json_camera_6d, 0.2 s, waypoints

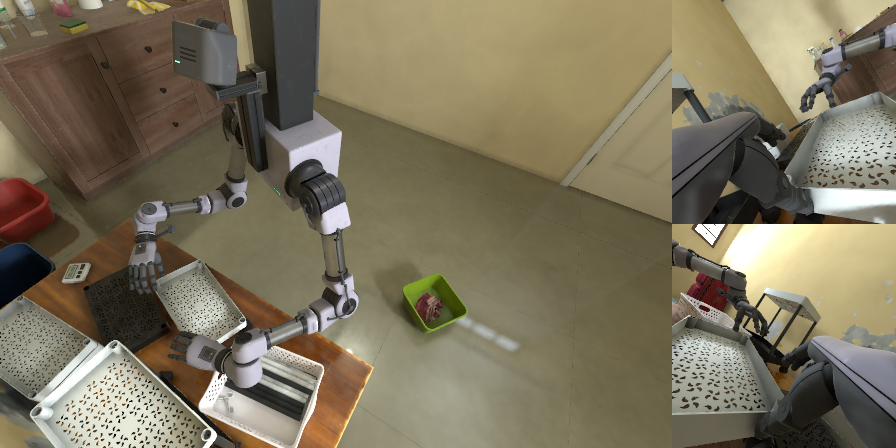R -616 196 1060, 15 94 29, 21 26 -94, 87, tips 21 4 127, 26 106 124, 5 106 125, -16 106 122, -39 101 104. L -420 369 934, -58 30 76, 75 57 34, 87, tips 22 -4 127, 26 -105 124, 5 -106 125, -16 -106 122, -40 -102 103. Base. Camera 1426, 8 -64 -76
{"right": {"position": [-0.616, 0.196, 1.060], "rotation": [0.966, -0.206, 0.153, 0.205, 0.259, -0.944], "gripper": 0.087, "thumb": [0.021, 0.004, 0.127], "index": [0.026, 0.106, 0.124], "middle": [0.005, 0.106, 0.125], "ring": [-0.016, 0.106, 0.122], "little": [-0.039, 0.101, 0.104]}, "left": {"position": [-0.420, 0.369, 0.934], "rotation": [0.335, -0.761, 0.555, 0.746, 0.574, 0.337], "gripper": 0.087, "thumb": [0.022, -0.004, 0.127], "index": [0.026, -0.105, 0.124], "middle": [0.005, -0.106, 0.125], "ring": [-0.016, -0.106, 0.122], "little": [-0.040, -0.102, 0.103]}, "base": [0.000, 0.000, 0.000]}

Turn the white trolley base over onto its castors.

{"right": {"position": [-0.617, 0.174, 1.042], "rotation": [0.968, -0.193, 0.158, 0.204, 0.246, -0.948], "gripper": 0.091, "thumb": [0.019, -0.001, 0.126], "index": [0.026, 0.105, 0.125], "middle": [0.005, 0.106, 0.125], "ring": [-0.016, 0.106, 0.122], "little": [-0.040, 0.102, 0.103]}, "left": {"position": [-0.416, 0.349, 0.913], "rotation": [0.327, -0.754, 0.569, 0.738, 0.580, 0.344], "gripper": 0.092, "thumb": [0.020, 0.002, 0.126], "index": [0.026, -0.105, 0.124], "middle": [0.005, -0.106, 0.125], "ring": [-0.016, -0.106, 0.122], "little": [-0.040, -0.102, 0.103]}, "base": [0.000, 0.000, 0.000]}
